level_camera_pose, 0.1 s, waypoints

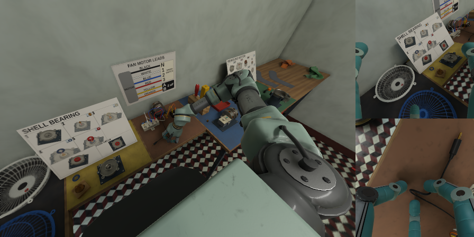R -48 650 423, -31 95 7, -56 -24 79, 30, tips 0 -22 147, 21 12 147, -20 11 146. L -568 302 -137, 2 25 97, 98 -21 3, 142, tips 0 82 147, 71 -41 147, -71 -41 147. Base. Head -33 48. Camera 677, 0 74 67, 100 0 0
R488663356469595507444476579030t500500500i500500500m500500500 L358576216502525597598479503142t500500500i500500500m500500500 B500500500 E500500

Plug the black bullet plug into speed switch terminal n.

R488655356469595507445476580027i498499499m501500500 B500501500 E501500
